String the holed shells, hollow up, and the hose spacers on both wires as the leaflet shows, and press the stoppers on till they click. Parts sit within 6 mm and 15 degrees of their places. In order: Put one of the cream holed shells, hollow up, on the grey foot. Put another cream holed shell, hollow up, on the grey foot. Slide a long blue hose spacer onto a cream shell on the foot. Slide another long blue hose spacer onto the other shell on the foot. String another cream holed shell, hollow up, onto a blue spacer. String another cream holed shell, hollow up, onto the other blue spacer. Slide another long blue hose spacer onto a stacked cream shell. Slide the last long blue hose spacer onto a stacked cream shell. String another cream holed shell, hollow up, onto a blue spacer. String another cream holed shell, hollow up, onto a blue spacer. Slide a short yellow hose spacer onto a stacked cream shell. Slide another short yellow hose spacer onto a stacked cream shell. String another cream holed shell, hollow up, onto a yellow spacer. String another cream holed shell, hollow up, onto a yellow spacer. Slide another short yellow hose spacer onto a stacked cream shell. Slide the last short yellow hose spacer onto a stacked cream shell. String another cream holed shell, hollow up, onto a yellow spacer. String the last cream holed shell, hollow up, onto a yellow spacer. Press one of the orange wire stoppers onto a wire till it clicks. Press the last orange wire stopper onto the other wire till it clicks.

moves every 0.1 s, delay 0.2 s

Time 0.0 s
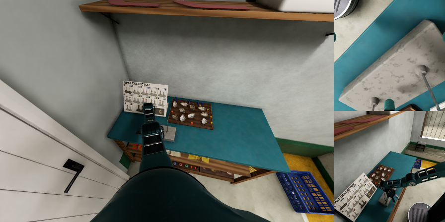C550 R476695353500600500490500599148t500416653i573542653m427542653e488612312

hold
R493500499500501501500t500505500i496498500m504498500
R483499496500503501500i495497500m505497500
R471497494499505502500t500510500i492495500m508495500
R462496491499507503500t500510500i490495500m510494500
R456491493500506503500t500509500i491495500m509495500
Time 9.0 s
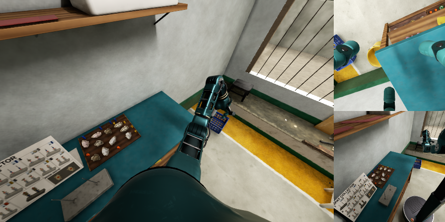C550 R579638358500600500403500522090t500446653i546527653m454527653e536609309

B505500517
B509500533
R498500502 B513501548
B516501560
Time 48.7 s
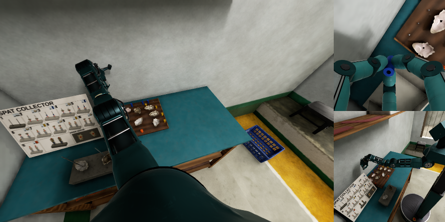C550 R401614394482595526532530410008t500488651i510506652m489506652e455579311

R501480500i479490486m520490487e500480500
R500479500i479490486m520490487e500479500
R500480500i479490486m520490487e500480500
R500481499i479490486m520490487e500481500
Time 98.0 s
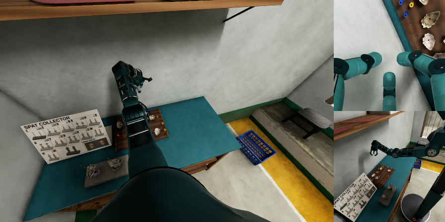C550 R454625406491595529437517424025t500479653i518510652m482510652e473589318

hold
hold
hold
R500501500
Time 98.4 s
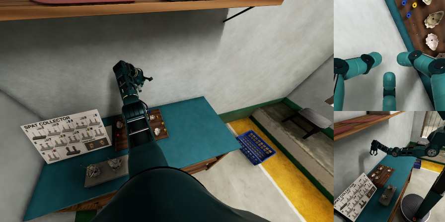C550 R455625409491595530436517425025t500479653i518510652m482510652e473588319

R500504500e500505500
R500509500e500510500
R500514500e500515500
R500518500e500519500
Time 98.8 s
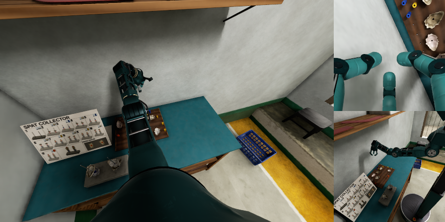C550 R455625409491595530436517425025t500479653i518510652m482510652e473588319

R501523500e501523500
R500526500e501524500
R500528500e501525499
R500525500e500523499
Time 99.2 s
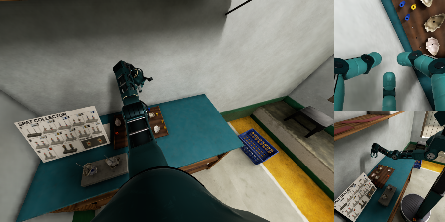C550 R455625408491595529436517425025t500479653i518510652m482510652e473588319

R500521500e500521500
R500520500e500521500
R500521500e500521500
R500520500e500521500
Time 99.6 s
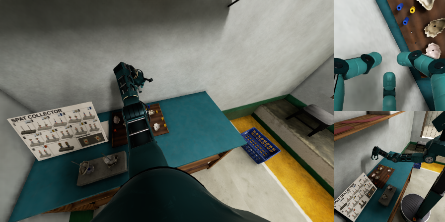C550 R455627408491595530436517425025t500479653i518510652m482510652e473588319

R500521500e500521500
R500520500e500520500
R500521500e500520500
R500520500e500521500
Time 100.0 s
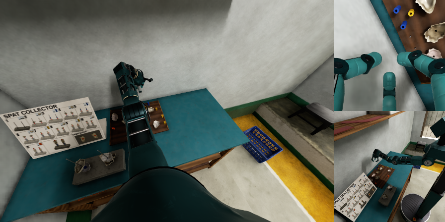C550 R455627408491595530436517425025t500479653i518510652m482510652e473588319

R500520500e500522500
R500522500e500522500
R500522500e500522500
R500522500e500522500
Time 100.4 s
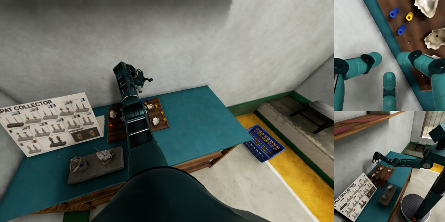C550 R455626409491595530436517425025t500479653i518510652m482510652e473587319

R500522500e500522500
R500521500e500522500
R500521500e500522500
R500522500e500523500
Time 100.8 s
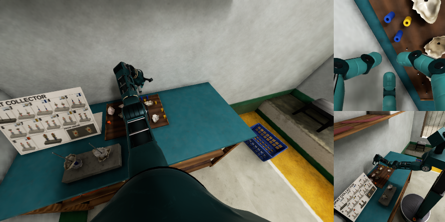C550 R455626409491595530436517425025t500479653i518510652m482510652e473587319

R500520500e500522500
R500516500e500520501
R500511500e500514500
R500506500
